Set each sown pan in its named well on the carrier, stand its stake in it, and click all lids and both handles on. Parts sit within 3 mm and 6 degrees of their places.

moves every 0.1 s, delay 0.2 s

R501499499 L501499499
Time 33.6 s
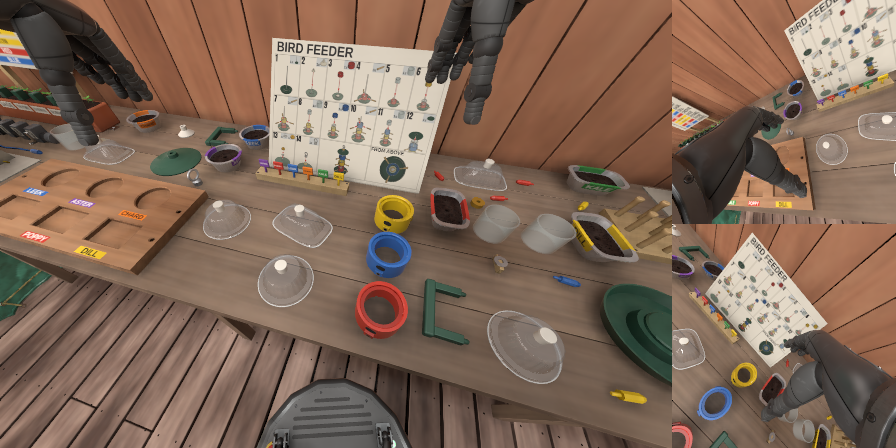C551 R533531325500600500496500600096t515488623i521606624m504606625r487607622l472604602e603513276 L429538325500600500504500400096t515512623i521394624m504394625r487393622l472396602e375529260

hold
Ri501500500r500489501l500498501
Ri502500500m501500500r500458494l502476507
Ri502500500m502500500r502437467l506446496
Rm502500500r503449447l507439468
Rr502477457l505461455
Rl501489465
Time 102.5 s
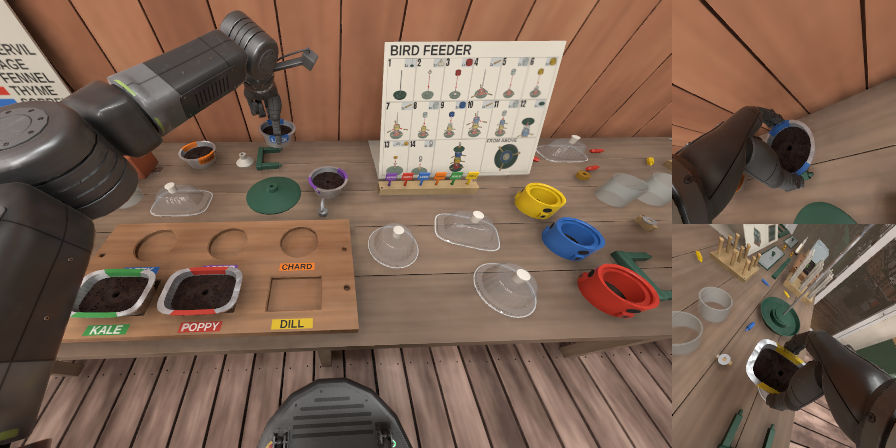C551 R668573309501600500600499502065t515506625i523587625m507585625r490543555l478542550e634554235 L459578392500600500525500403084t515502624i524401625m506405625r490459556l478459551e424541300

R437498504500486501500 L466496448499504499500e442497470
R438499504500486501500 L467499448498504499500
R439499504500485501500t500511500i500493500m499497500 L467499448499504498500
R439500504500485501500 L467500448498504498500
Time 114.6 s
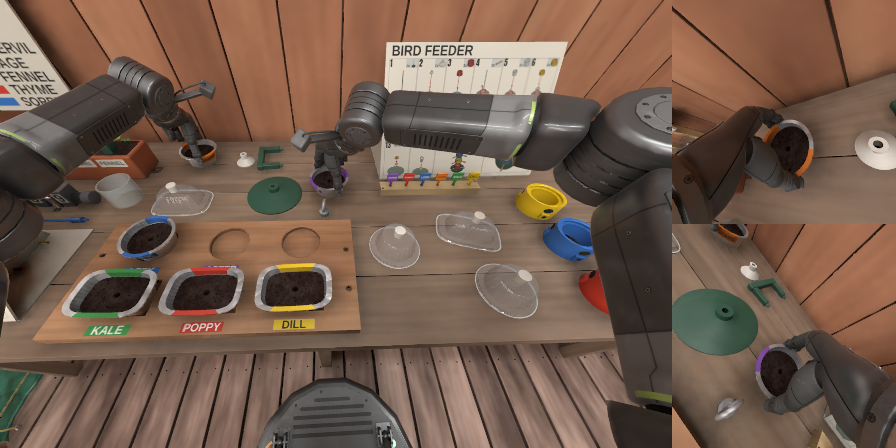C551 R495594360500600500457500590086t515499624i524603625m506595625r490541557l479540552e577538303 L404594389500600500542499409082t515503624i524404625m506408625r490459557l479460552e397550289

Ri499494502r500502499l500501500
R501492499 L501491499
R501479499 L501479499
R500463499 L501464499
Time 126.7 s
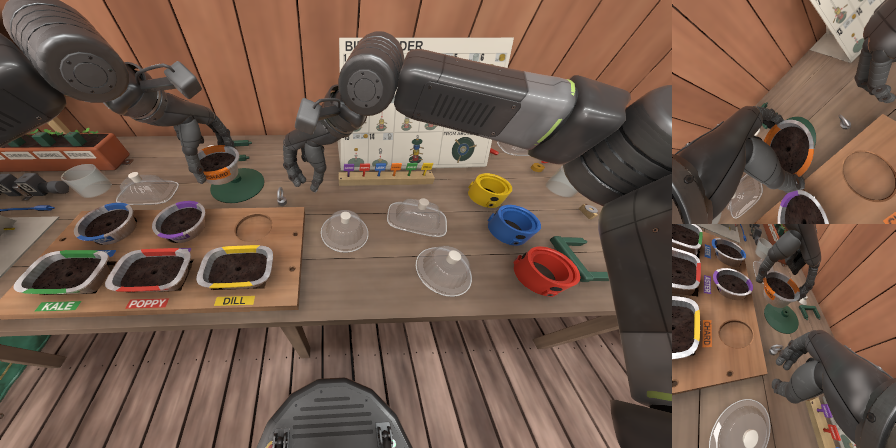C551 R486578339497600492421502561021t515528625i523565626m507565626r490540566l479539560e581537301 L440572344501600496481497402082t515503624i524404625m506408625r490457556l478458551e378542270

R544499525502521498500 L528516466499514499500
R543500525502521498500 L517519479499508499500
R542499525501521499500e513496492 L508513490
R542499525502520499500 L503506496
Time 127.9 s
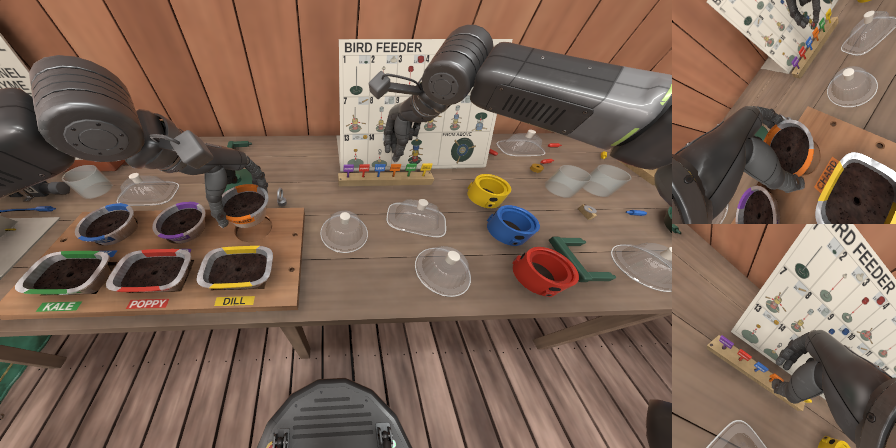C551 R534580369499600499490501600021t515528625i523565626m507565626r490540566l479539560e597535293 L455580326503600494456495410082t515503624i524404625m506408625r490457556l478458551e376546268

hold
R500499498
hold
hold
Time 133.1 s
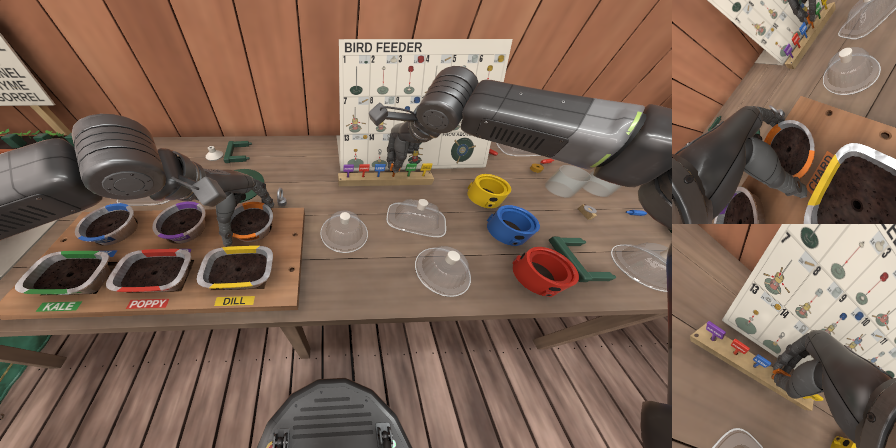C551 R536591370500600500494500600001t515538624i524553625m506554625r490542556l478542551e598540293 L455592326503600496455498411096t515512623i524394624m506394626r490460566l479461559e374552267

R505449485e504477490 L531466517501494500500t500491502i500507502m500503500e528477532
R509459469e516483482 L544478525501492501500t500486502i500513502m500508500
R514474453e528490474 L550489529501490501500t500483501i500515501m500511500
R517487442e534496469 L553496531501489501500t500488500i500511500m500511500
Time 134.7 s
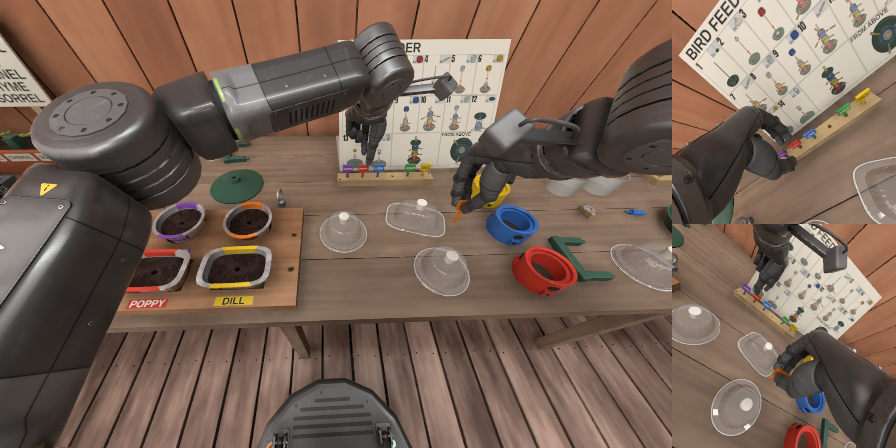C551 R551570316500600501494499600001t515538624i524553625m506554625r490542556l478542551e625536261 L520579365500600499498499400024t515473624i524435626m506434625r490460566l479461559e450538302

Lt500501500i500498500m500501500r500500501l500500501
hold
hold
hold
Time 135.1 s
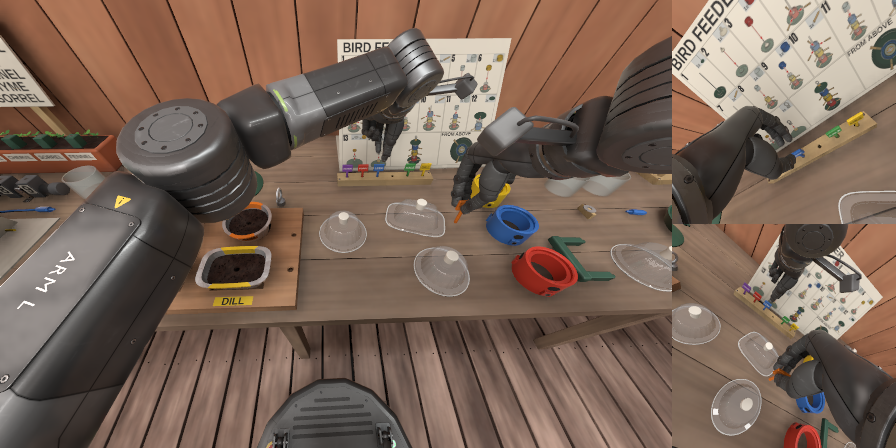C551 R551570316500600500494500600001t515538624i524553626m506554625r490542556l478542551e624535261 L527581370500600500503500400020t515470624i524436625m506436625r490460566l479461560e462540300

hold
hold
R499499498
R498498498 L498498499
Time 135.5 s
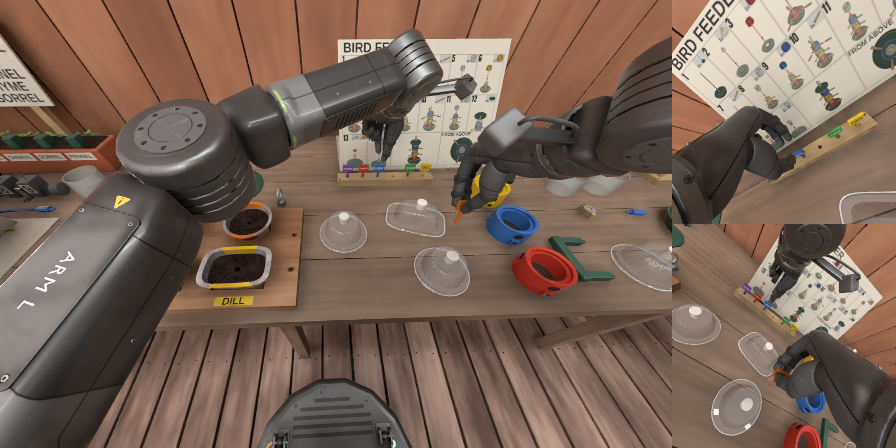C551 R551570316500600500494500600001t515538624i524553626m506554625r490542556l478542551e624535261 L527581370500600500503500400021t515471624i524435625m506436625r490460566l478461560e462540300

hold
L498498499
hold
R499499499
hold
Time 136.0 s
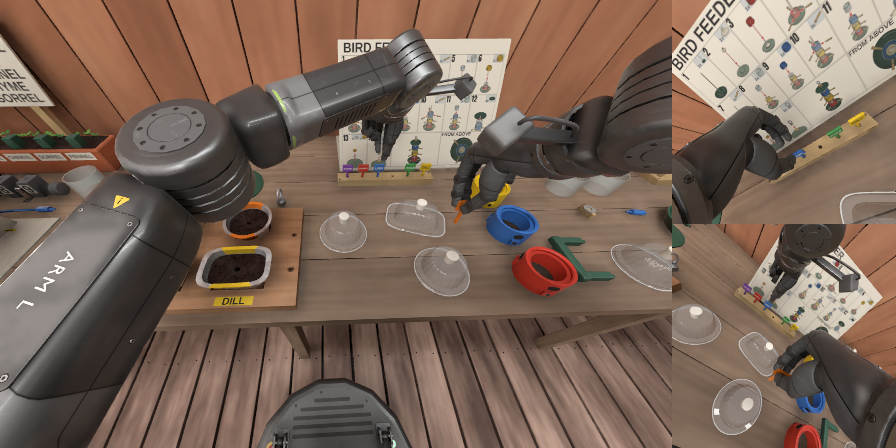C551 R551570316500600500494500600001t515538624i524553626m506554625r490542556l478542551e624535261 L527581370500600500503500400021t515471624i524435625m506436625r490460566l478461560e462540300

L498504498501501500500
L497513498501504500500
L497521499500505499500e491509504
L498525499t500496500i500502500m500502500r500500499l500500499
L499519499t500499500i500501500r499500500
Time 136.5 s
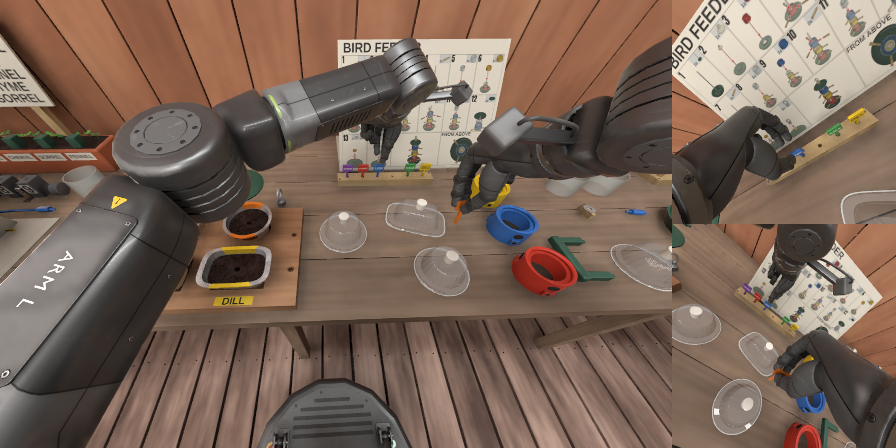C551 R551570316500600500494500600001t515538624i524553626m506554625r490542556l478542551e624535261 L526584370500600501500501400021t515471624i524435625m506436625r490460566l478461560e460541300

L499511498t500499500m500501500r500500499
L499502499t500495499i500503499m500503499r500500499l501500499
Lt500499500i499500500m500501500r501500500l501500500
Lt500496499i500502499m500502499r500500499l501500500
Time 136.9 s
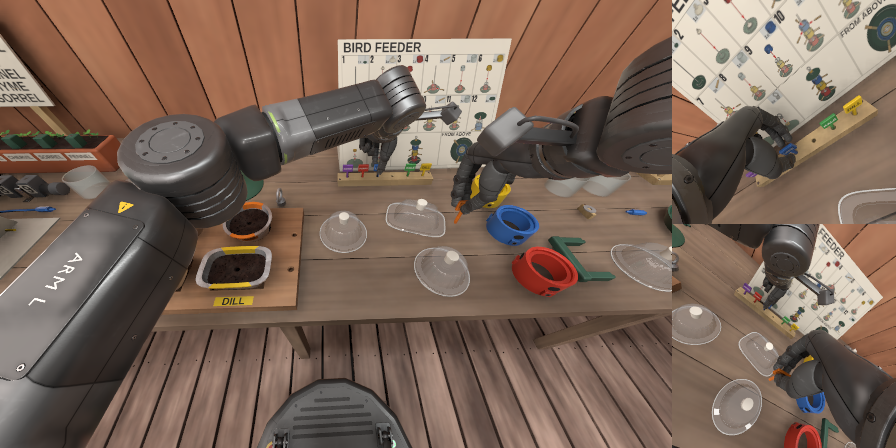C551 R551570316500600500494500600001t515538624i524553626m506554625r490542556l478542551e624535261 L526591370500600500499500400016t515469624i524437625m506438625r490460565l478461559e458545301

Lt500499501i500503501m500503501r500500501l500500501
Lt500498501i501503501
Lt500498501i500503501m500503501
Lt500496500i500506500m500505500
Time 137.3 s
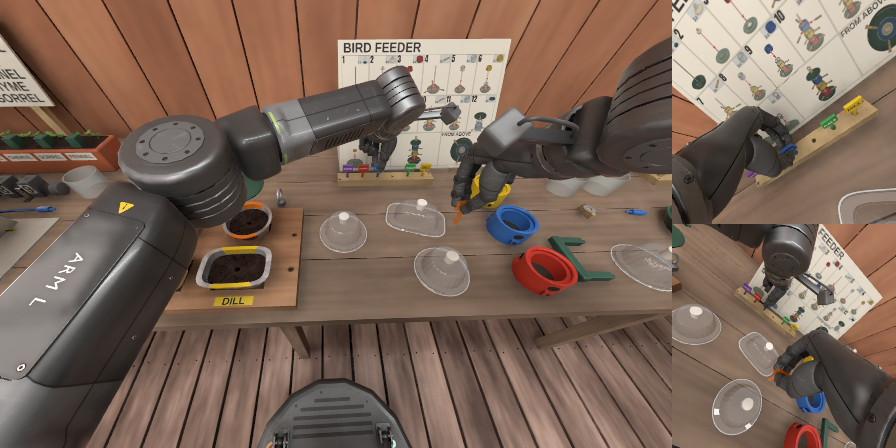C551 R551570316500600500494500600001t515538624i524553626m506554625r490542556l478542551e624535261 L526591370500600500499500400011t515466624i524439625m506440625r490460565l479461559e458545301

Lt500495500i500506500m500505500
Lt500495500i500506500m500505500
Lt500499499i500502499m500501499
Lt500495497i499503498m500502498r500500499l500500499
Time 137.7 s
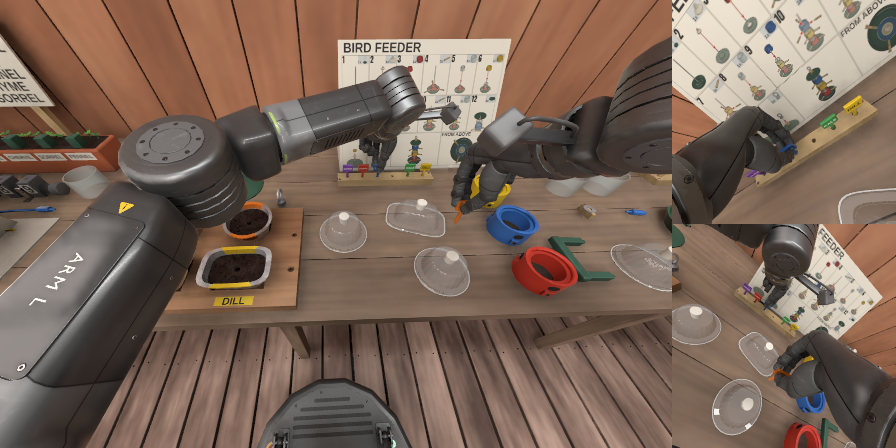C551 R551570316500600500494500600001t515538624i524553626m506554625r490542556l478542551e624535261 L526591370500600500499500400003t515463625i524445626m506445626r490460566l479461560e458545301

Ri498493497m500496498 Lt501490496i499504498m500504497r500500497l500500497
Lt501488496i499505498m500505498l501500497
Lr500500497
Lt501490497m499505498r500500497l501499498
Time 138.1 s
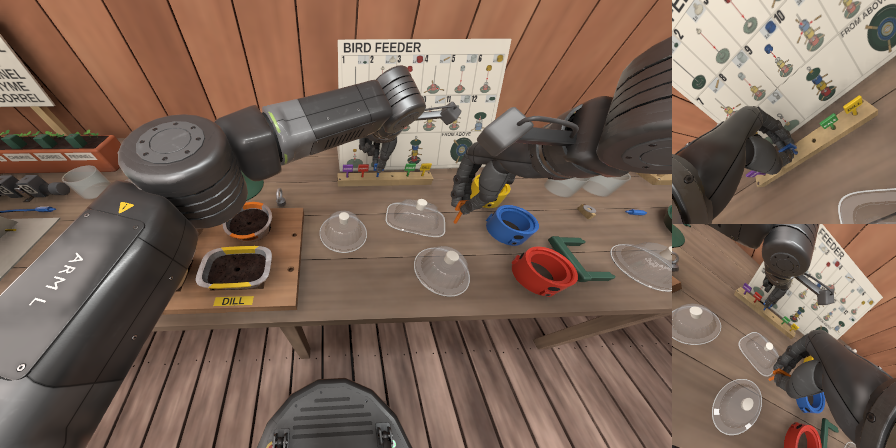C551 R551570316500600500494500600000t515538624i523553625m506554625r490542556l478542551e624535261 L526591370500600500499500400001t515462624i524446625m507446625r490460564l479461557e458545301

Ll501500498
Lr500500497l500500498
Lr500500497l500500498
hold
L499496499r500499498l500499498
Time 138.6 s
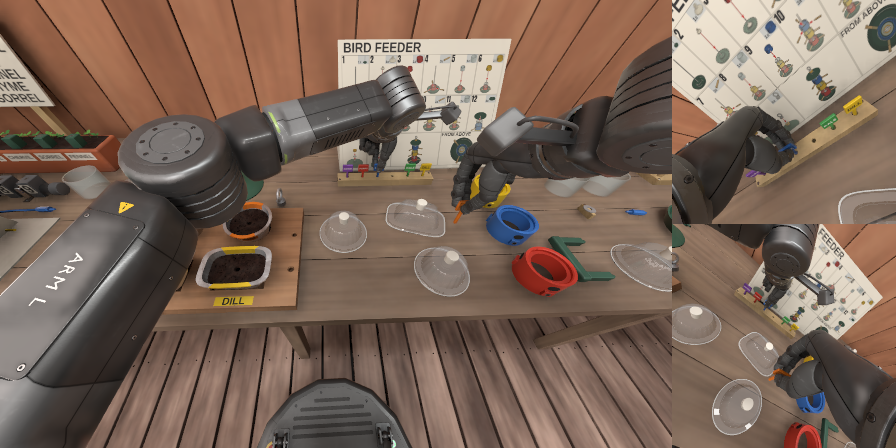C551 R551570316500600500494500600001t515538624i523553625m506554625r490542556l478542551e624535261 L526591370500600500499500400001t515462624i524446625m506446625r490460560l479460554e458545301

L499484499
L498469498
L493455496r499499498l500499499
L485449494
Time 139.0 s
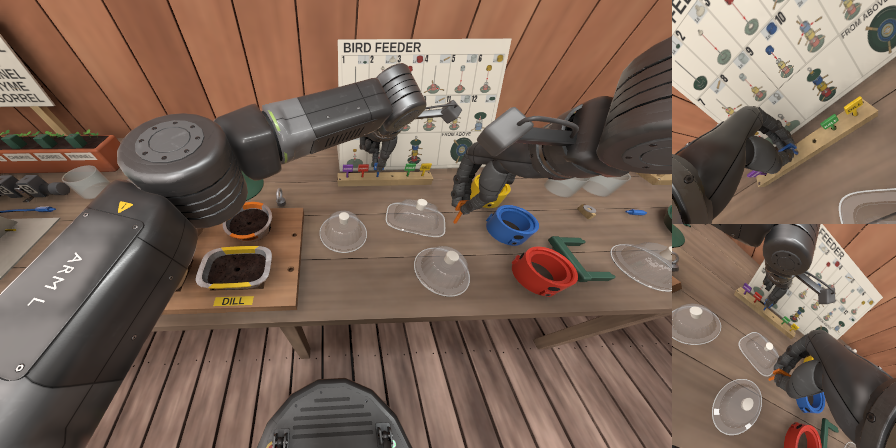C551 R551570316500600500494500600001t515538624i523553625m506554625r490542556l478542551e624535261 L526589370500600500499500400001t515462624i524446625m506446625r491459558l479459552e458544301

L468459489e469477500
L452473484r500498499e448480501
L441488480500499500500
L439495479
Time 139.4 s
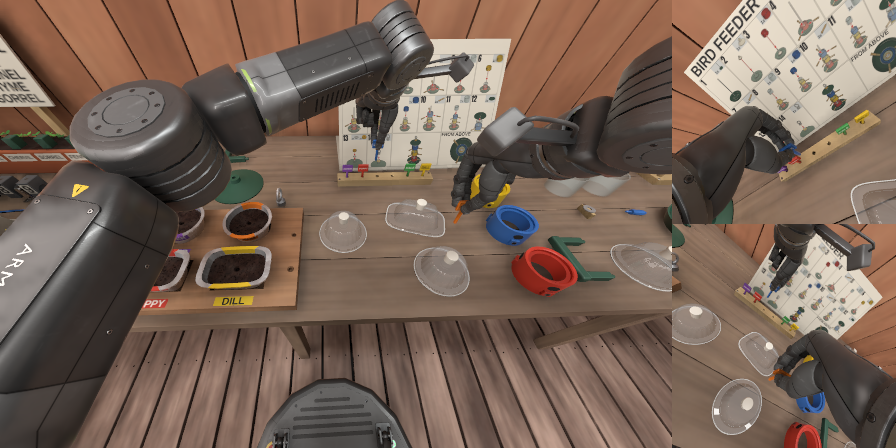C551 R551570316500600500494500600001t515538624i523553625m506554625r490542556l478542551e624535261 L518571368500600501499501400001t515461624i524446625m506446625r490459556l478458551e447534301

L438499479
R498499499 L439500479e439502488
R487499500 L439500479499499500500e441501483
R473499502 L439500479
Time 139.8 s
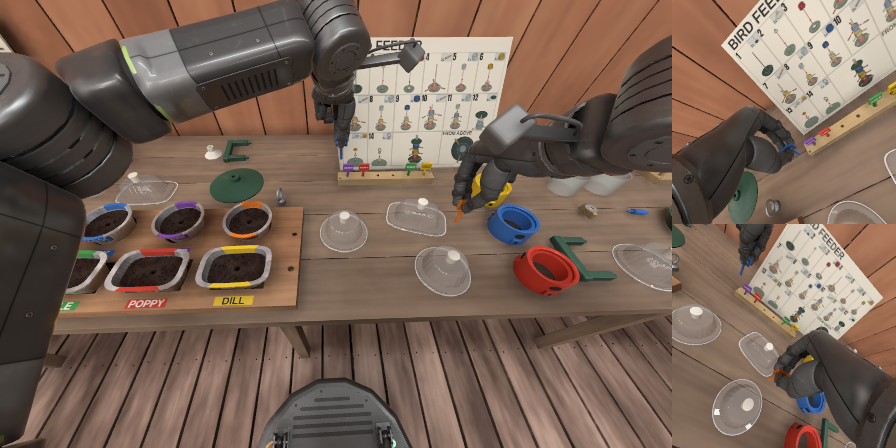C551 R551569316500600500494500600001t515538624i523553625m506554625r490542556l478542551e625535261 L496569360501600501499501400001t515461624i524446625m506446625r490457556l478458551e422533298

R457499504 L439500480
R447499505500501500500e461473540 L438500480
R442498505 L438499479499499500500
R441498505 L439499479e452506465
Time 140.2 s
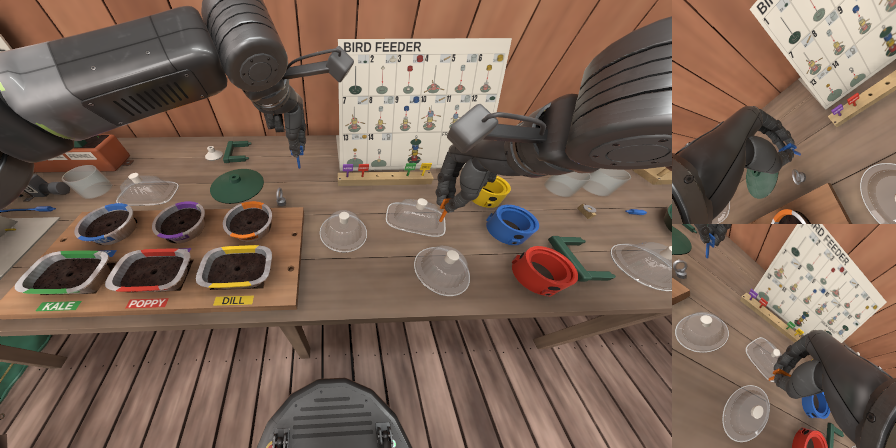C551 R542570317500600500494500600001t515538624i523553625m506554625r490542556l478542551e619531269 L475569353501600501500501400001t515461624i524446625m506446625r490457556l478458551e405534292

R441499504 L440499479500499501500
R442499504 L441499479
R442499505501501500500e443485528 L441500479
R442499505e442486523 L440500479499499500500
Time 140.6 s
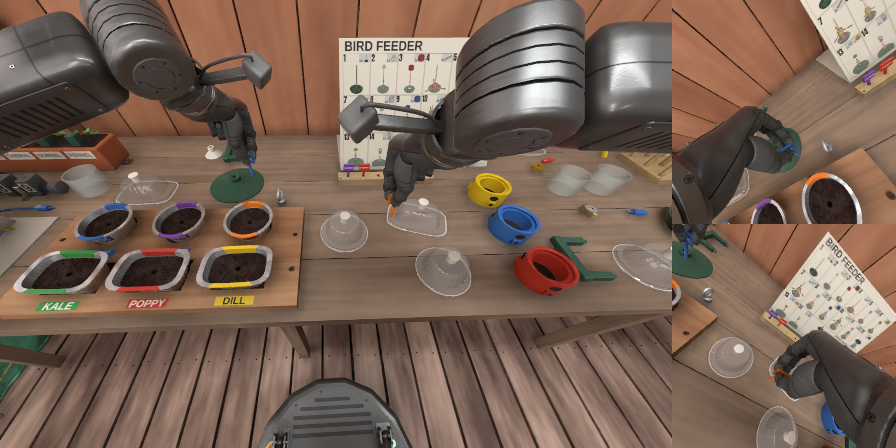C551 R520569319500600500495500600001t515538624i523553625m506554625r490542556l478542551e601521284 L452569346501600501501501400001t515461624i524446625m506446625r490457556l478458551e386537278

R442499505e442490519 L440499479
R443499505e443495516 L441499479500499500500
R443499505e443497512 L442498480
R443498506e442500509 L442499480
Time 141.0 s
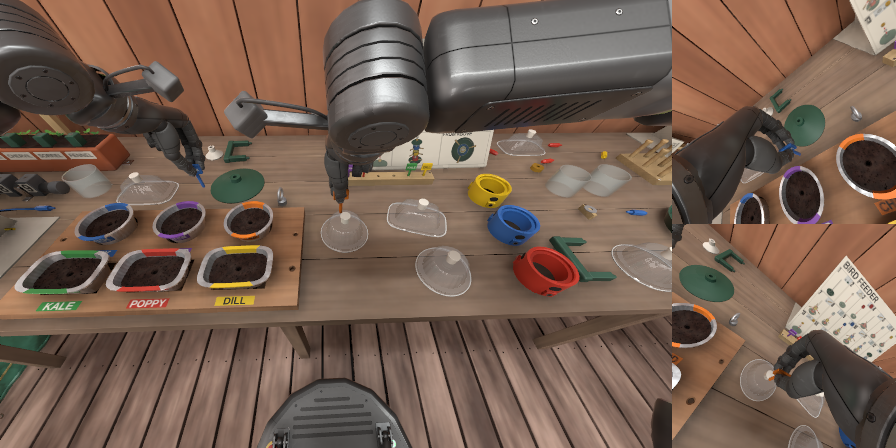C551 R495569322501600500496500600001t515538624i523553625m506554625r490542556l478542551e573515295 L426570337501600501502501400001t515461624i524446625m506446625r490457556l478458551e370543257

R444499505e442500504 L442499480
R444501505500501501500 L442501480499499500500
R447508505e446515504 L444506480
R453515505e450527507 L449513482
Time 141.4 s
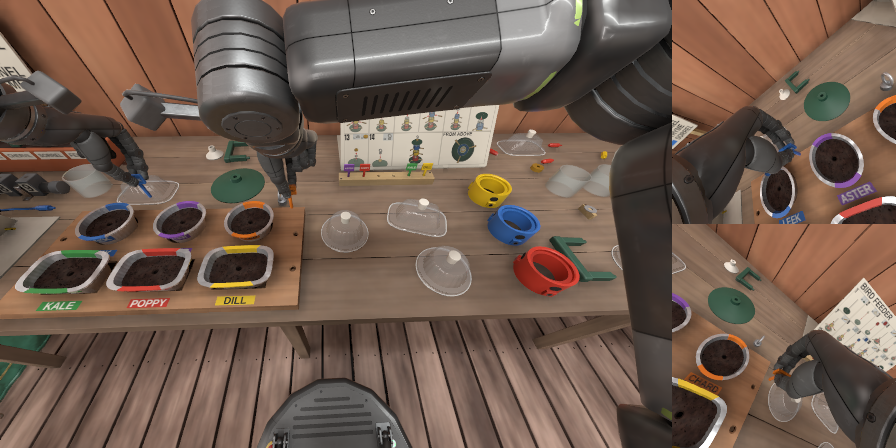C551 R472569324501600500496500600001t515538624i523553625m506554625r490542556l478542551e550515297 L403570330501600501503501400001t515461624i524446625m506446625r490457556l478458551e363549240

R468521503e467529508 L465520487
R484522501e481528509 L481522493500499501500
R496513500e493517506 L494514497
R500506499501500501500e497510502 L500506498
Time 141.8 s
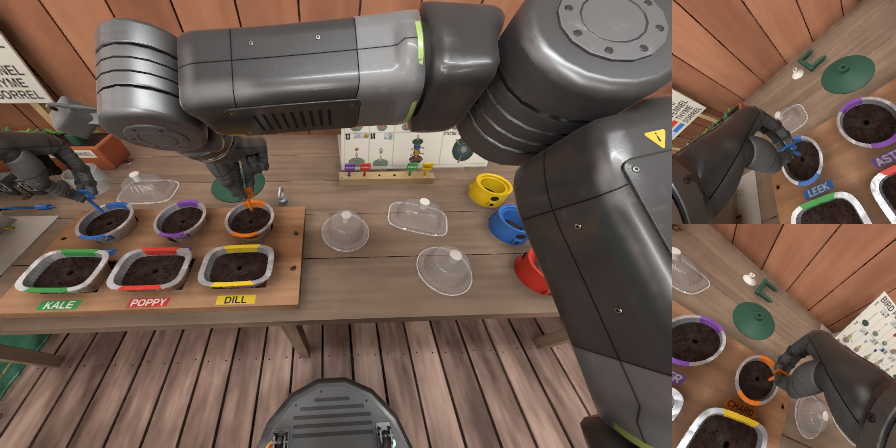C551 R457574326501600500497500600001t515538624i523553625m506554625r490542556l478542551e538523299 L387575324501600500504500400001t515461624i524446625m506446625r490457556l478458551e362552230

hold
hold
R501499499
hold
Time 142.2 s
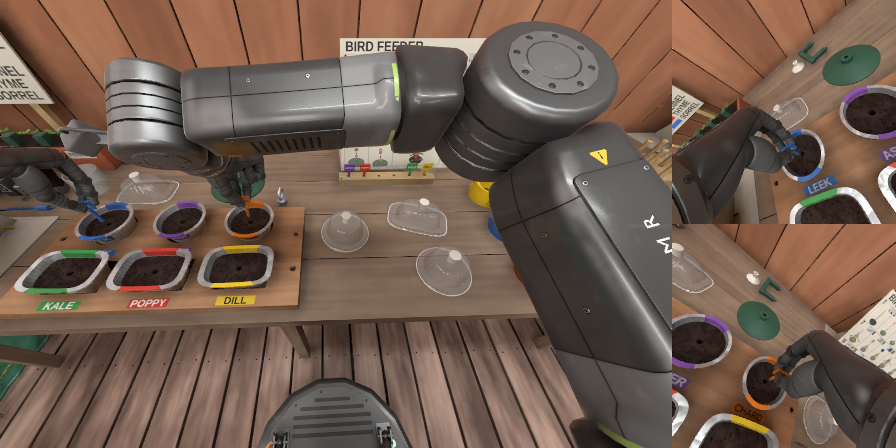C551 R455578327500600501497499600001t515538624i523553625m506554625r490542556l478542551e536527301 L385579323500600500504500400001t515461624i524446625m506446625r490457556l478458551e361554228

hold
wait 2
R503498499 L503498500
hold
hold
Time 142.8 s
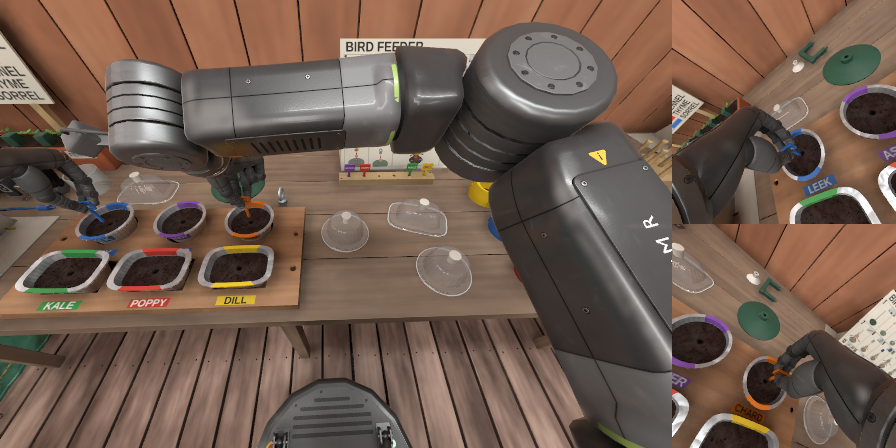C551 R455578327500600501497499600001t515538624i523553625m506554625r490542556l478542551e536527301 L385579323500600500504500400001t515461624i524446625m506446625r490457556l478458551e361554228

hold
R501502498501504500500
R500505497502507501500 L501500499501500500500
R500508496503508501500 L501505499502501500500t502490497i498505498l500500499
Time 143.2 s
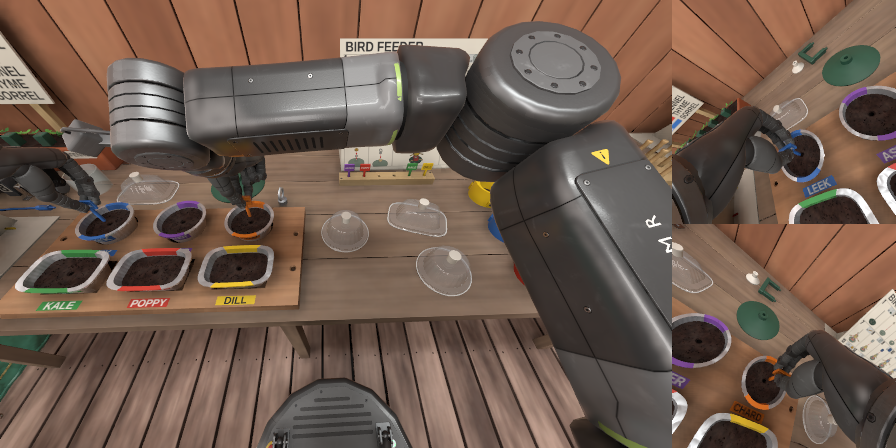C551 R456578327500600501497499600001t515538624i523553625m506554625r490542556l478542551e537527301 L385579324500600500504500400001t515461624i524446625m506446625r490457556l478458551e361553228

R500509497503507501500 L501511500503501500500
R501512498 L501514500503501500500
R501513499e497514504 L501514499
R501514499e497517505 L501513499
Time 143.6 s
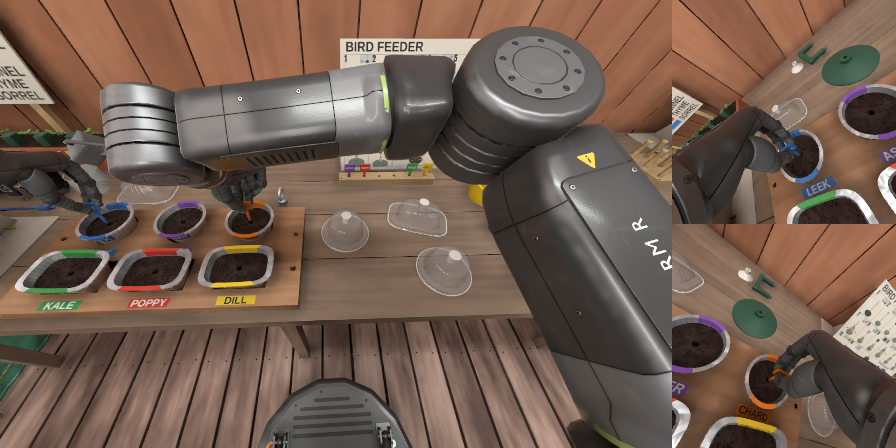C551 R455581326499600504506496600001t515538624i523553625m506554625r490542556l478542551e534528301 L385581324500600502503502400001t515461624i523446625m506446625r490457556l478458551e361554227

R501513499e499517505 L501512499
R501508499 L501507499
Rt502508498i499495498m500497499 Lt502492498i499504499m500504498
Rt501503499i500498499m500499499 Lt500497499i500501499m500501499
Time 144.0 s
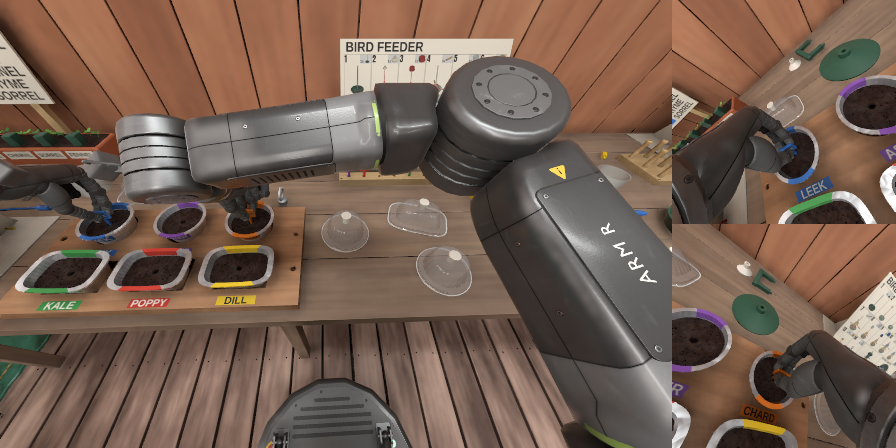C551 R455587326499600504507496600001t515538624i523553625m506554625r490542556l478542551e534533303 L385587324501600504503504400001t515461624i523445625m506446625r490457556l478458551e361555225

Rt500499500i500501500m500501500 Lt500501500i500499500m500499500
Rt500499500i500501500m500501500 Lt500501500i500499500
Rt500498500i499502500m500502500 Lt500502500i500498500m500498500
Rt500498500i500502500m500503500 Lt500502500i500498500m500497500
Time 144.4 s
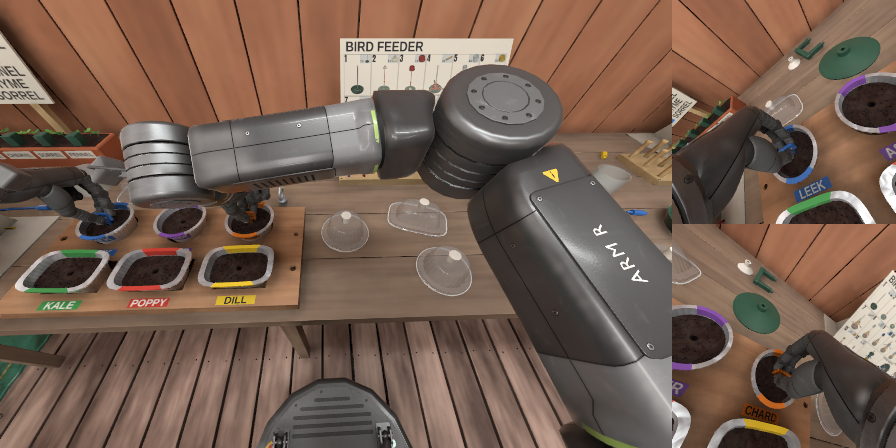C551 R455588326499600504507496600004t515536624i523554626m507555625r490542556l478542551e534534303 L385588324501600504503504400004t515463624i523444625m506445625r490457556l478458551e361555225

Rt500494500i500507500m500507500r500499501l500499501 L501499499t500506500i500494500m500493500r500501501l500501501
Ri500509500m500507500r500497503 Lt500506500i500494500m500493500r500501502l501503503
Ri500507500r500498506l501498505 Li500495500r500502506l500501504
Rl501499504 Lr500501504l501501503
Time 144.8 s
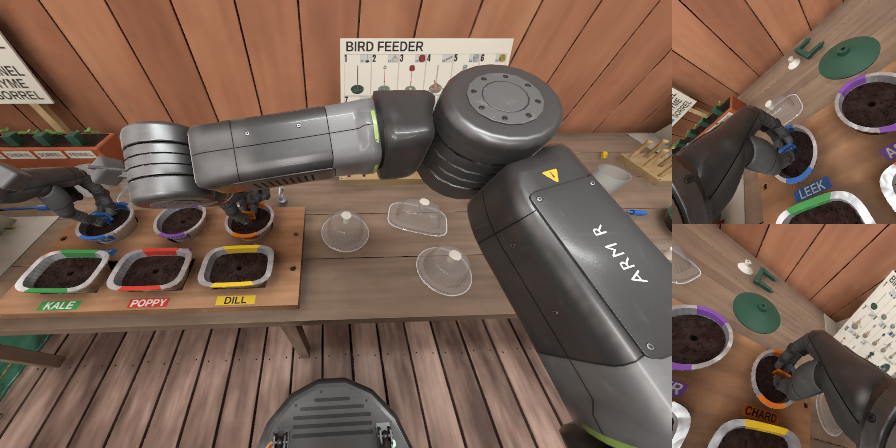C551 R455588326499600504507496600012t515532624i523558625m507560625r490542557l478541551e534534303 L385588324501600504503504400012t515467624i523440625m506440625r490457556l478459551e361555225

R501499499m500501500 Lt500501500r500503504l501500505
Rr500500502l500500504 Lr500501505
Rr500500502 Ll500500504
Rr500500502l500499503 Lr500499503
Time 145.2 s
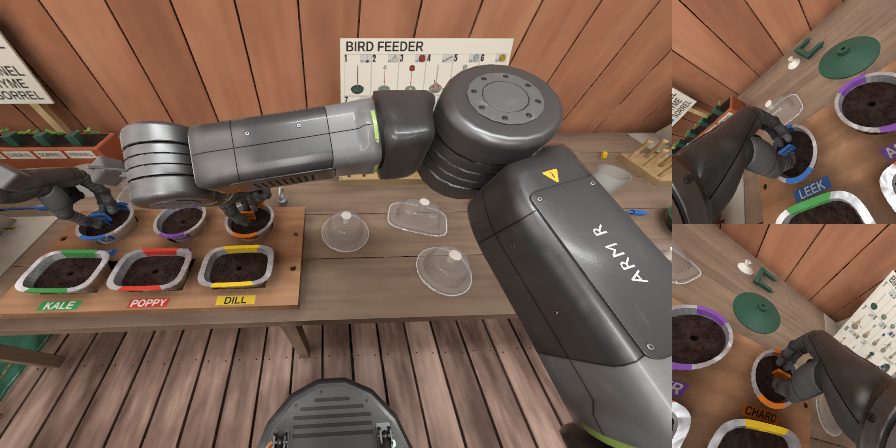C551 R455588326499600504507496600019t515530624i523564625m507564625r490540562l479540556e534534303 L385588324501600504503504400018t515470624i523436625m506436625r490461563l479461557e361555225

Ri501500500r500500502l500500501
Rr500500502 Lr500500501
R501492499l501500501 L501492499
R501480499 L501480499
R501471499t500499500i500501500m500501500 L501471499t500501500i500499500m500499500
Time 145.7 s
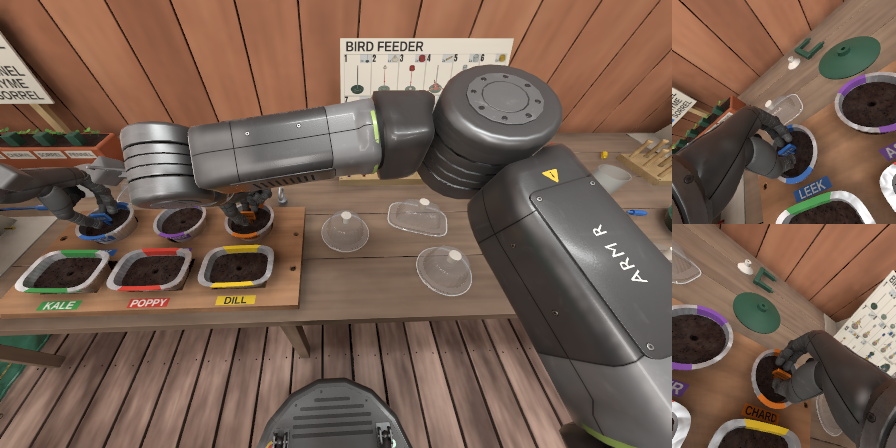C551 R455588326499600504507496600019t515530624i524564625m507564625r490540565l478539559e534534303 L385588324501600504503504400019t515470624i523436625m506436625r490460566l478461559e361555225

R501469499 L501469499
R501477499 L501476499t500501500
hold
R501496499 L501495500
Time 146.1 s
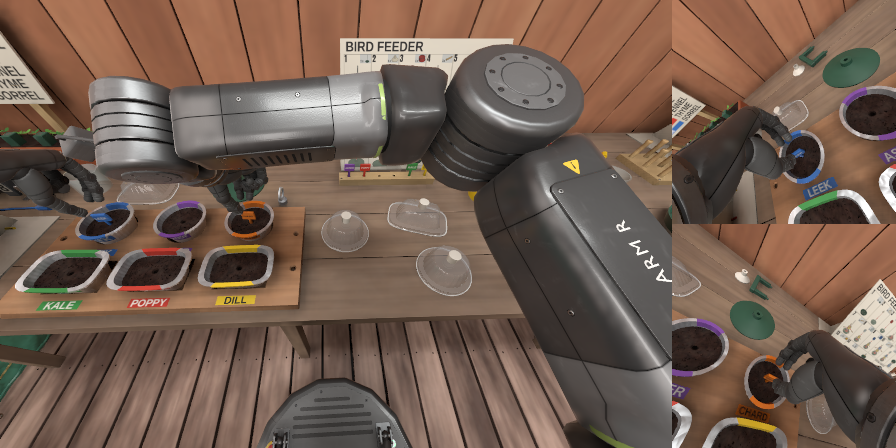C551 R455577326499600504507496600021t515529624i524564625m507565625r490540566l479539560e534530301 L385577324501600504503504400020t515471624i523436625m506436625r490460566l478461559e361554227

hold
hold
B500499500
B500492500
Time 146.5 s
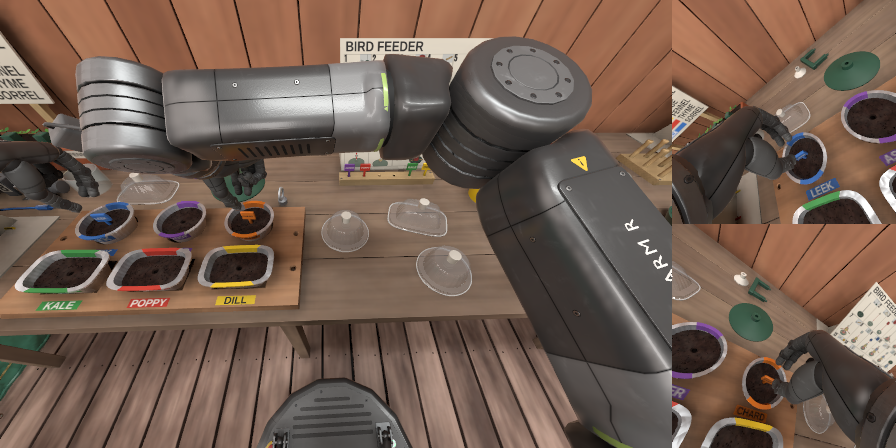C551 R455576326499600504507496600021t515529624i524565625m507565625r490540566l479539560e534529301 L385576324501600504503504400021t515471624i523436625m506436625r490460566l478461559e361554227

B500478500
B500462500
B500450500
B500444500
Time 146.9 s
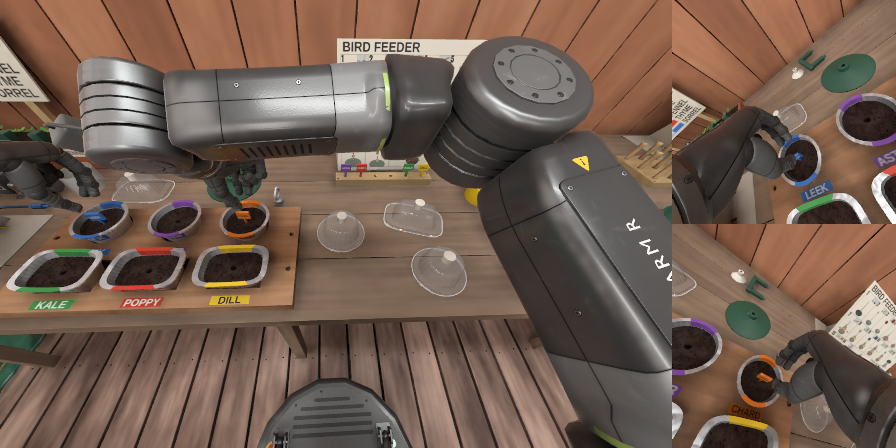C551 R457576326500600504507496600021t515529624i524565625m507565625r490540566l479539560e537529302 L386577324501600504503504400021t515471624i523436625m506436625r490460566l478461559e364554228

B500443500
B500449500
B500458500
B500473500
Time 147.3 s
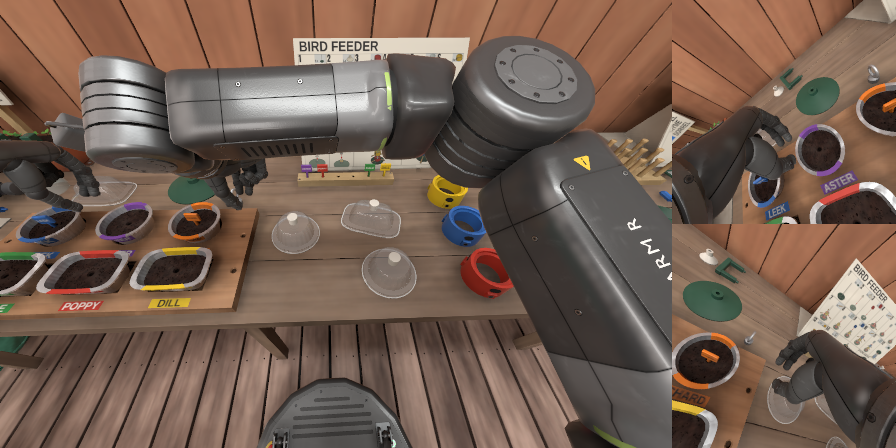C551 R455576326499600504507496600021t515529624i524565625m507565625r490540566l479539560e531529301 L385576324500600504503504400021t515471624i523436625m506436625r490460566l478461559e357554228

B500489500
hold
hold
hold
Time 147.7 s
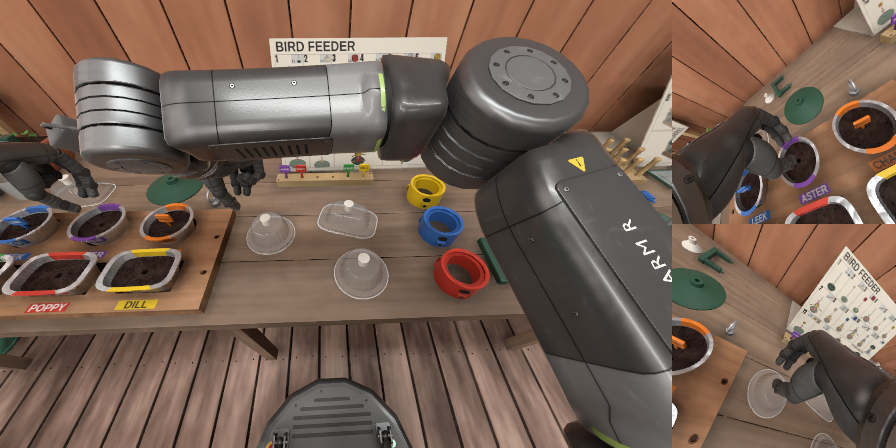C551 R454576326499600504507496600021t515529624i524565625m507565625r490540566l479539560e532529301 L384576324500600504503504400021t515471624i523436625m506436625r490460566l478461559e360554227

hold
hold
hold
hold
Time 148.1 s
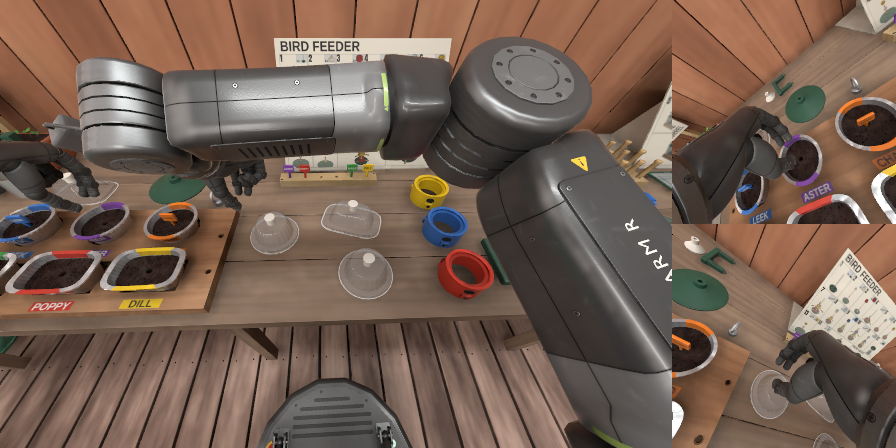C551 R455576326499600504507496600021t515529624i524565625m507565625r490540566l479539560e534529301 L385576324500600504503504400021t515471624i523436625m506436625r490460566l478461559e361554227

hold
R513499500 L513499505
R528499500 L527499511
R544498502 L543499519
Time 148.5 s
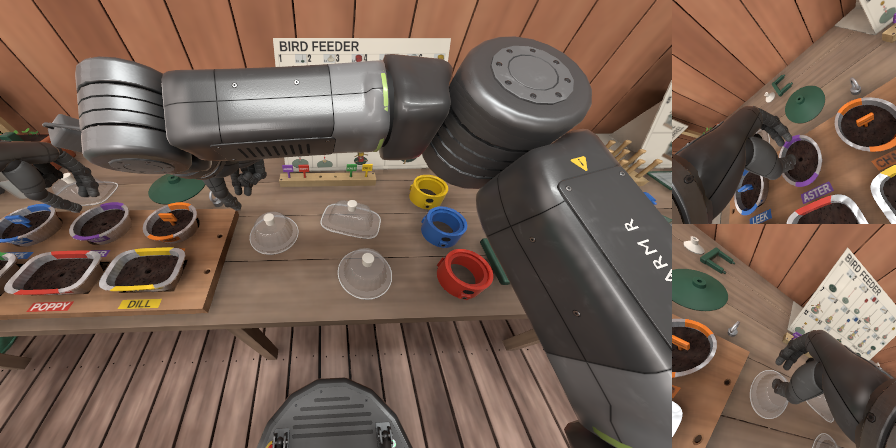C551 R455576326499600504507496600021t515529624i524565625m507565625r490540566l479539560e534529301 L385576324501600504503504400021t515471624i523436625m506436625r490460566l478461559e362554227

R552499502 L550499522
R556499502e551498503 L554499524499500500500
R557499501e554499500 L555500524
R557498501e555499496 L555500525e518487549
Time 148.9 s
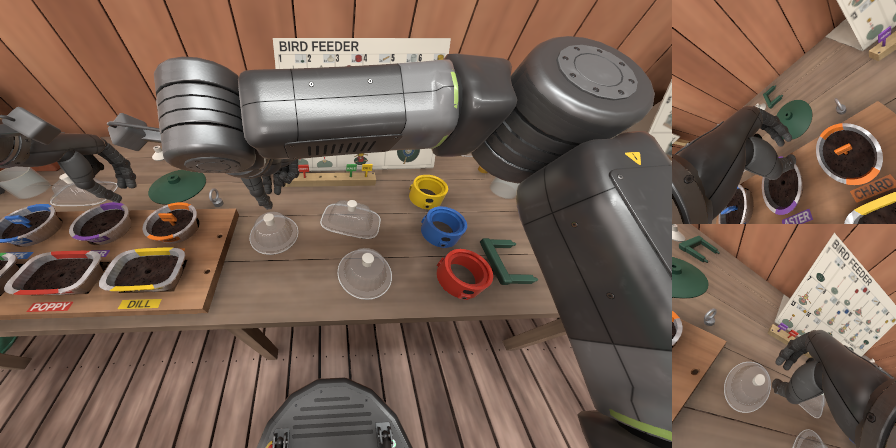C551 R474577327499600504507496600021t515529624i524565625m507565625r490540566l479539560e553530304 L403577333501600503503503400021t515471624i523436625m506436625r490460566l478461559e364551242

R557499501e554504494 L555500525e521489548
R557498501e555505490 L555498525500500501500
R557499501e554505486 L555500524
R555499501 L555500524
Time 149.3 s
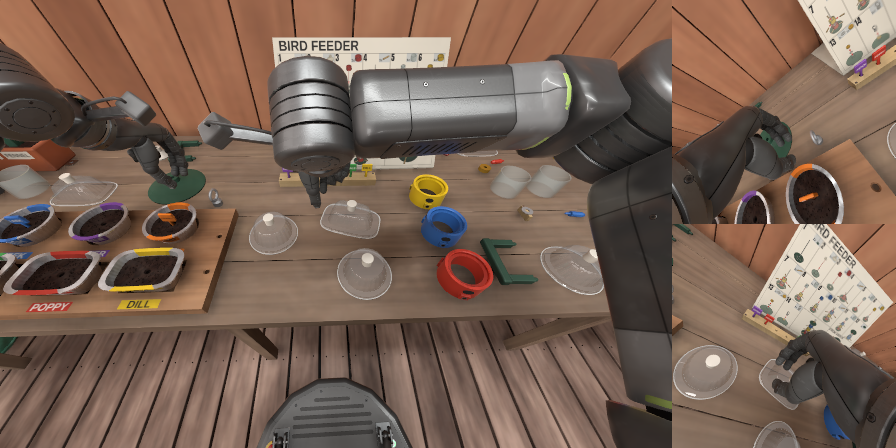C551 R493576327499600505507495600021t515529624i524565625m507565625r490540566l479539560e569530302 L422577342501600502503502400021t515471624i523436625m506436625r490460566l478461559e369547256

R551499501 L554500524500499500500
R542499501 L554500524
R532499501 L555500525e542492540
R517499500 L555500525500500500500e545492537
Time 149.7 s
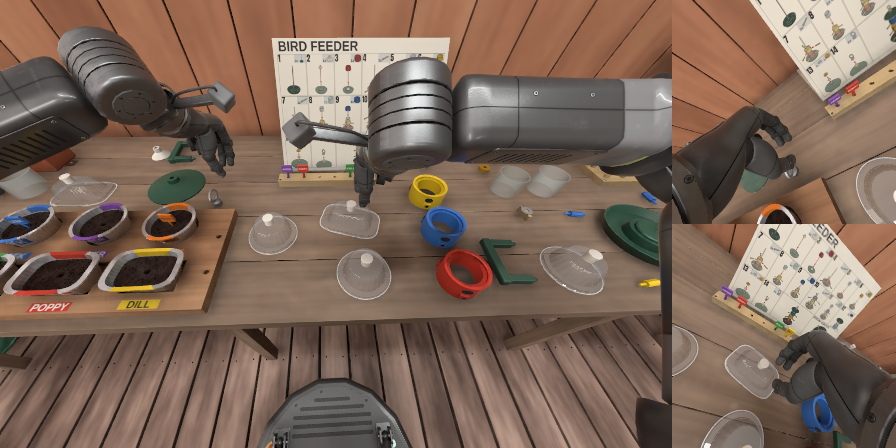C551 R515576328499600504507496600021t515529624i524565625m507565625r490540566l479539560e593533294 L445578352500600501504501400021t515471624i523436625m506436625r490460566l478461559e385543278

L554499525e548493534
L553501524e548497530
R500499499 L549503522500500500500e548499526
L540505518e540502520
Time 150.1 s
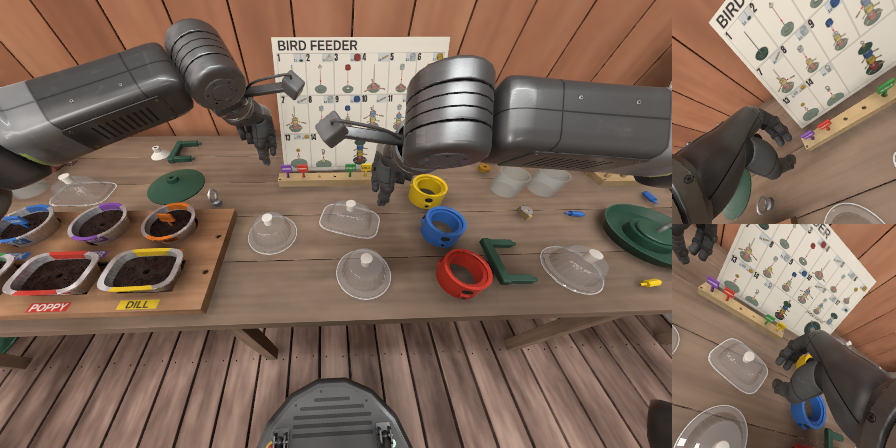C551 R520576328499600504507496600021t515529624i524565625m507565625r490540566l479539560e597534292 L466578362500600501504501400021t515471624i523436625m506436625r490460566l478461559e403541292

L529506513500500500500e529503513
L515505506
hold
hold
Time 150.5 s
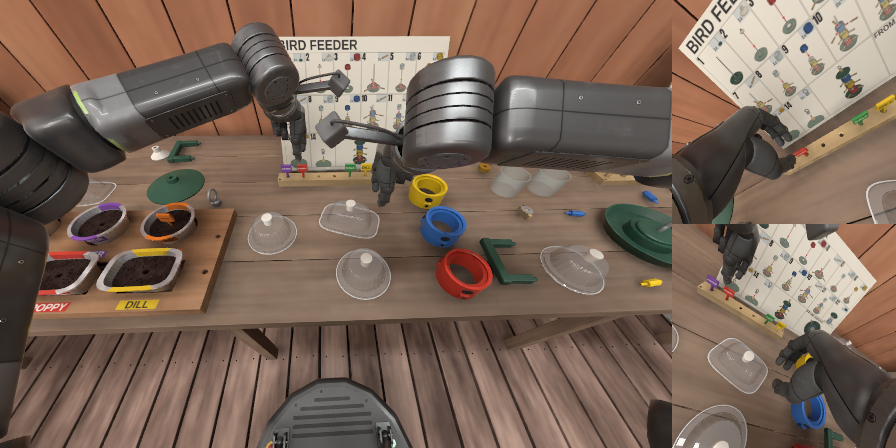C551 R520576328499600504507496600021t515529624i524565625m507565625r490540566l479539560e597534292 L478580368499600500504500400021t515471624i523436625m506436625r490460566l478461559e415541297

hold
hold
hold
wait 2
R498499499 L498499498
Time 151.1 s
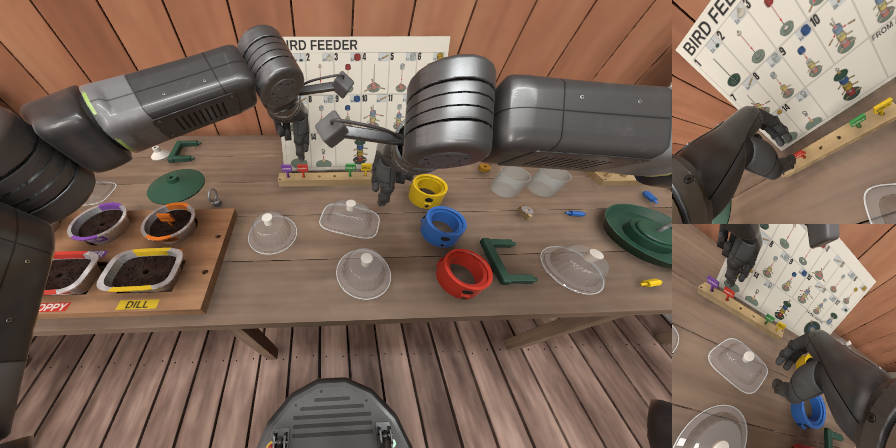C551 R520576328499600504507496600021t515529624i524565625m507565625r490540566l479539560e597534292 L479580368500600500504500400021t515471624i523436625m506436625r490460566l478461559e415541297

hold
L498499499
hold
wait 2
L499508498500503499500
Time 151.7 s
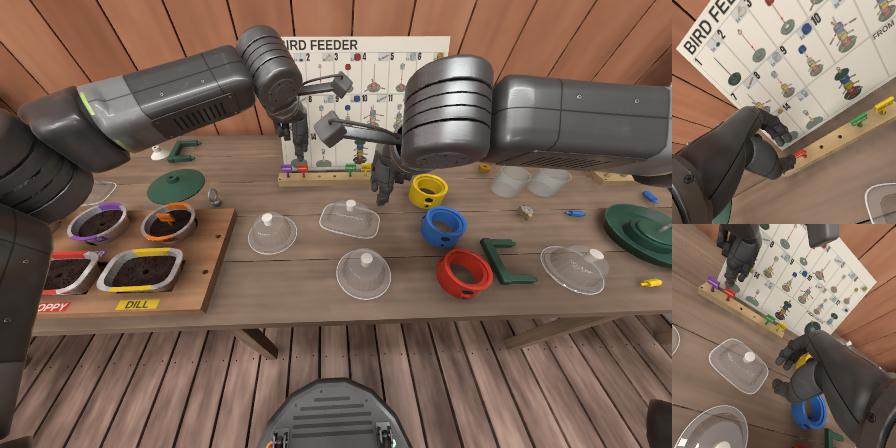C551 R519576328499600504507496600021t515529624i524565625m507565625r490540566l479539560e597534292 L478580368500600500504500400021t515471624i523436625m506436625r490460566l478461559e414541297

L499517498500506499500t500498500i500502500m500502500
L499525498t500496499
R499499499 L500524499500503500500t500498500
L500516499t500497499i500502499
Lt500500501i500501500
